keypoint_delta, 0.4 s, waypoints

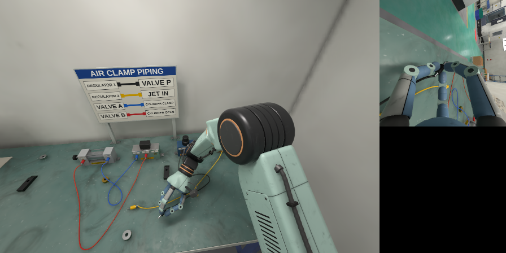R -97 572 233, -51 52 -69, -84 -49 25, 12, tips 0 -15 146, 10 6 145, -14 7 146. Base. Head -7 38. Camera 1522, 0 61 79, 100 0 0

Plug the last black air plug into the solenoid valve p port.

R492499491436491547462501550t500504498i497499499m506496497 B500500500
